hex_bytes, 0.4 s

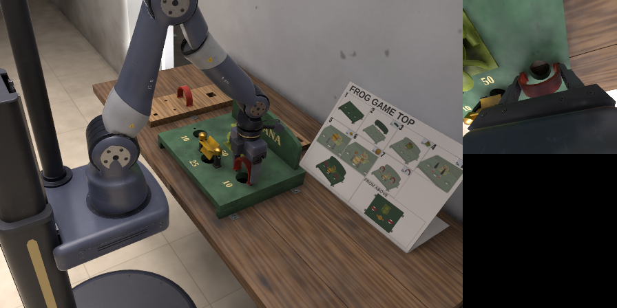R 89 752 927, 0 100 0, 54 0 -84, 77. Base. Camera 832, 4 60 80, 100 -7 0

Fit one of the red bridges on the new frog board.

805800861800800800649800800800
